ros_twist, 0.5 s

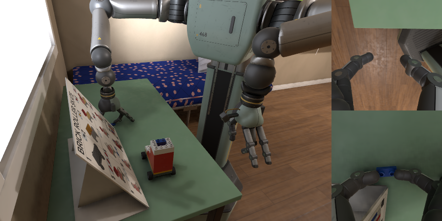R 476 -283 4, -2 0 -100, -95 30 2, 21, tips 0 -20 127, 23 95 135, 0 18 129, -23 95 135. L 379 251 131, -1 0 -100, -56 -83 0, 44, tips 0 32 145, 23 -103 129, 0 -30 147, -23 -103 129. Base. Camera 928 355 530, -70 -51 -50, -62 79 5

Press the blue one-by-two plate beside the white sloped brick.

right_twist: {linear: {x: 0.002, y: -0.001, z: 0.007}, angular: {x: 0.00, y: 0.00, z: 0.00}}
right_gripper: {position: 0.006}
right_thumb: {thumb_x: 0.000, thumb_y: 0.000, thumb_z: 0.000}
right_index: {index_x: 0.000, index_y: 0.003, index_z: -0.002}
right_middle: {middle_x: 0.000, middle_y: 0.000, middle_z: 0.000}
right_ring: {ring_x: 0.000, ring_y: 0.000, ring_z: 0.000}
left_twist: {linear: {x: 0.001, y: 0.000, z: 0.000}, angular: {x: 0.00, y: 0.00, z: 0.00}}
left_gripper: {position: 0.044}
left_thumb: {thumb_x: 0.000, thumb_y: 0.000, thumb_z: 0.000}
left_index: {index_x: 0.000, index_y: 0.000, index_z: 0.000}
left_middle: {middle_x: 0.000, middle_y: 0.000, middle_z: 0.000}
left_ring: {ring_x: 0.000, ring_y: 0.000, ring_z: 0.000}
cmd_vel: {linear: {x: 0.000, y: 0.000}, angular: {z: 0.000}}
